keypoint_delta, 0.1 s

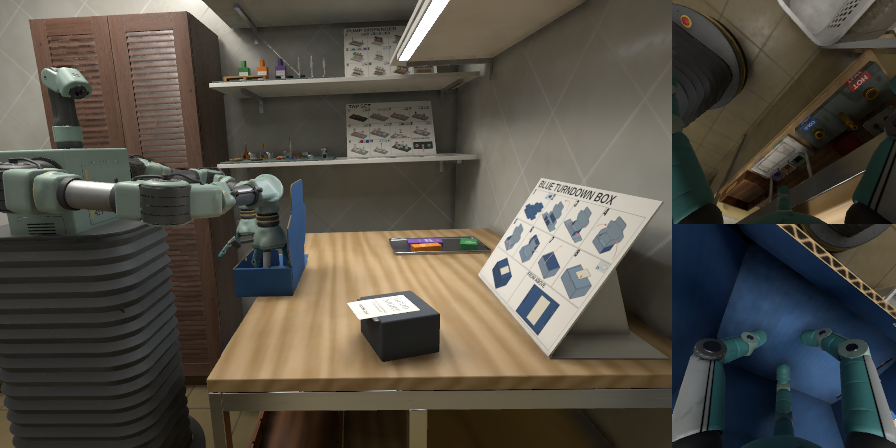R -186 351 1014, 1 100 0, 4 0 100, 46, tips 0 -31 147, 26 15 146, -28 15 146. L -327 399 1405, 0 100 0, 38 0 93, 142, tips 0 109 127, 96 -55 128, -96 -56 128. Base. Camera 1218, -1 20 98, 100 4 0

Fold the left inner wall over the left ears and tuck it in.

R496510501498500495498500504t500500500i501500501m501501500 L515514483500501499500501499t500500499i500500500m499499499 B500500500
